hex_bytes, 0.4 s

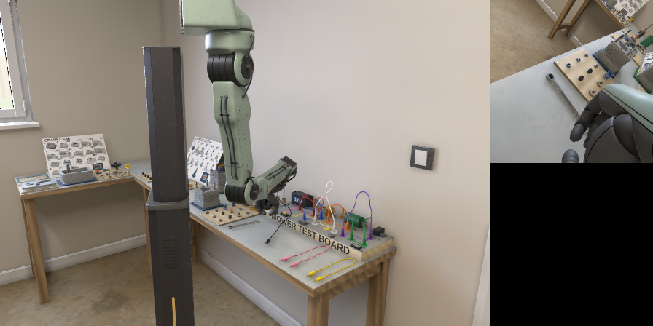R 106 604 1492, 14 99 -3, -75 13 65, 5, tips 22 39 129, 24 74 131, 8 52 89, -14 48 80. Base. Camera 671, 0 23 97, 100 0 0

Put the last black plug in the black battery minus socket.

A7E63E9A3755BDF561F64800800800800800800800800800800800800800800800
